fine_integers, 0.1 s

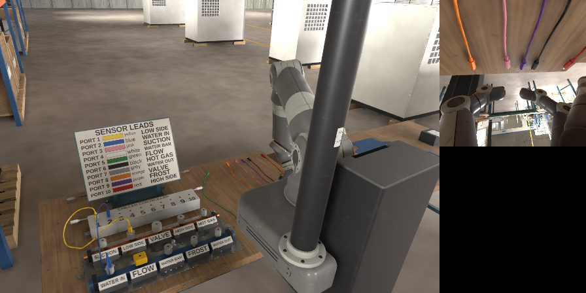R 356 -344 82, -61 -11 -78, 0 -99 13, 25, tips 0 -25 157, 30 124 157, 0 23 160, -30 125 157. Base. Camera -364 541 898, 76 -47 -45, -51 -86 3
35627,-34421,8194,28526,-613,-9754,2505,0,-2540,15747,3034,12435,15713,0,2295,15974,-3034,12476,15686,0,0,0

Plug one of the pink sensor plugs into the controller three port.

35559,-34369,7782,28505,-488,-9739,2490,0,-2608,15761,3034,12399,15754,0,2368,15955,-3034,12468,15694,-13,0,1
